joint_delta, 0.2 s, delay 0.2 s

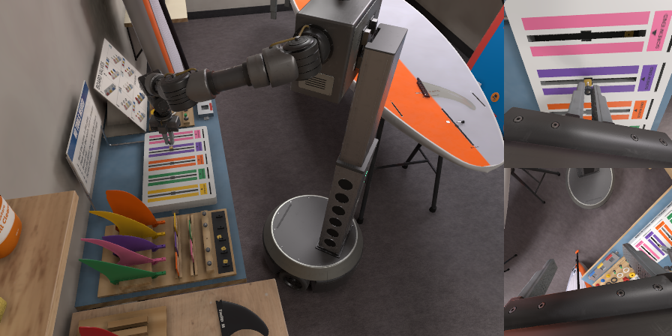R joints 139 18 -89 135 -63 43 -142, 303 -97 507, 0 0 -100, 0 100 0, 110. L joints 72 33 -95 63 -70 -6 -128, 584 341 76, -1 0 -100, -92 -38 1, 13. Torso joints 925. Base. Camera -260 1163 1105, 33 -60 -73, -88 -47 -1

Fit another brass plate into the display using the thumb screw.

R500501500500500500499500 L497495498490504503495487 B500500500
